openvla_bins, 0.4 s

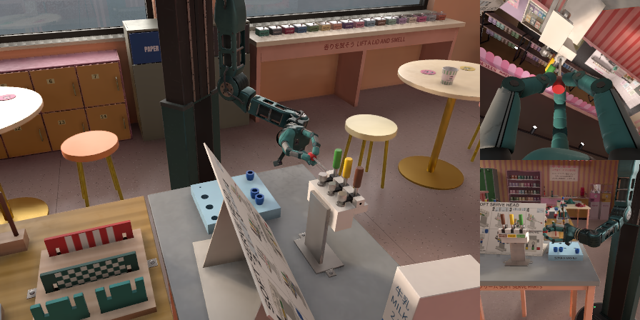R 202 -10 1075, 32 46 -83, 95 -12 30, 11, tips 0 -15 151, 11 6 152, -13 7 151. Base. Camera 750, 0 -86 -52

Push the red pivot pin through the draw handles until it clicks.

134 137 114 127 128 128 16 128 128 128 128 128 128 128 128 128 128 128 128
